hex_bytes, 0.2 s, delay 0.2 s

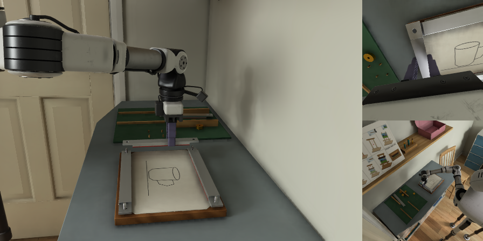R -21 340 788, 0 100 -1, 16 -1 -99, 25. Base. Camera 402, 1 34 94, 100 -2 0

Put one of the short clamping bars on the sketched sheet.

7FD806846800800800E10800800800
